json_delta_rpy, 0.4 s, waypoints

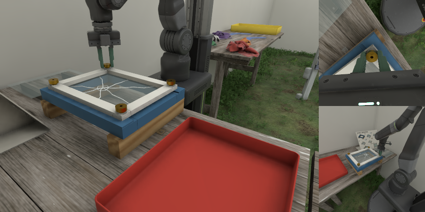R 396 -107 119, 0 0 -100, -82 57 0, 26. Base. Camera 904 496 336, -73 -51 -46, -58 82 1

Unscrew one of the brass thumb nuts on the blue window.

{"arm": {"position": {"x": 0.0, "y": 0.4, "z": -0.1}, "rotation": {"roll": 0.0, "pitch": 0.0, "yaw": 25.0}, "grip": 0.00}, "base": {"forward": 0.6, "left": -0.9, "turn_left": 0.1}}
